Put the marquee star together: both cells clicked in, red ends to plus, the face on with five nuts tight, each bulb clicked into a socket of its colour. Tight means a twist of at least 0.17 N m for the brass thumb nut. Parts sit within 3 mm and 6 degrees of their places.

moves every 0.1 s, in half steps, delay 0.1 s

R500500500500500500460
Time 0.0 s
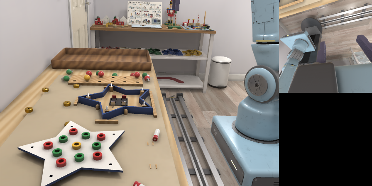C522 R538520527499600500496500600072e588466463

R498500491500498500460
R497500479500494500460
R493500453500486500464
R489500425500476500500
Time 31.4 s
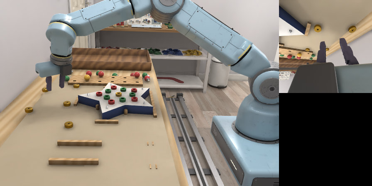C522 R430581454480596518431499428034e520510460

R401550474509462513500
R428546483506472510500
R457532492502484507500
R482514498501492504500
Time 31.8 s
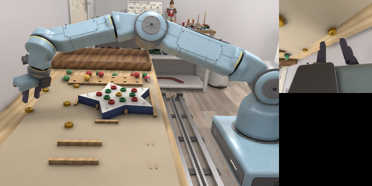C522 R412590449469594517450499413034e508530452

R496504499
hold
hold
R498504500
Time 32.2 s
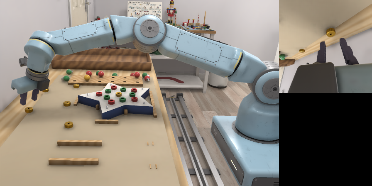C522 R411591449467593516452499412034e507533451

R498512501
R496524501
R495530503
R493530502
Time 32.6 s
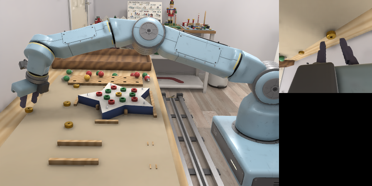C522 R410594449467593516452499412034e507535451

R495524503
R495516497
R496506493500502500466
hold
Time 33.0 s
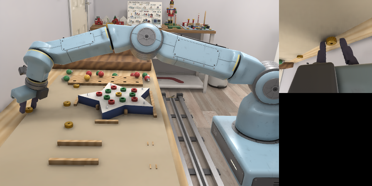C522 R409599449467593516452499412034e506539451

hold
hold
hold
hold
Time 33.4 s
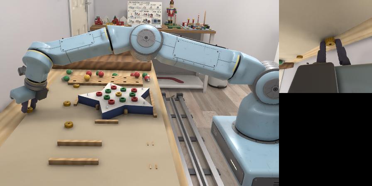C522 R409599449468593517452499413024e505540450

hold
hold
R502484500500498500500
R509468504
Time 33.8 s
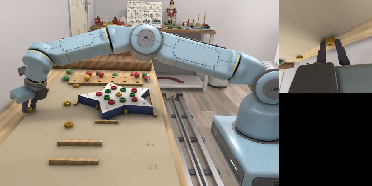C522 R409599449468593516452499412023e505540450

R529452515500496500500e524438537
R548444524500492500500e540412557
R565454530500488500500e550406564
R574478532500488500500e557414563
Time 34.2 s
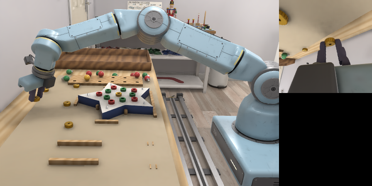C522 R416588453466593515456499410023e510527457

R580494536500488500500e559426562
R591496541500484500500
R602498547499482498500
R602500547499484498500
